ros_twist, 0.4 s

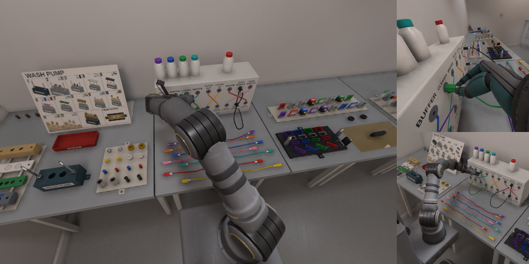R 622 89 180, 80 -15 -58, -19 -98 0, 0, tips 10 30 105, 15 44 105, 5 37 55. Base. Head -10 51. Camera 15 147 675, 62 -11 -78, -17 -98 0

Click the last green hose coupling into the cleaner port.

twist: {linear: {x: -0.054, y: 0.016, z: 0.036}, angular: {x: -0.13, y: 0.02, z: 0.12}}
gripper: {position: 0.011}
thumb: {thumb_x: -0.002, thumb_y: -0.030, thumb_z: 0.004}
index: {index_x: -0.006, index_y: 0.039, index_z: 0.004}
middle: {middle_x: 0.000, middle_y: 0.001, middle_z: 0.011}
cmd_vel: {linear: {x: -0.001, y: 0.000}, angular: {z: 0.000}}
head: {pan: 0.00, tilt: 0.00}
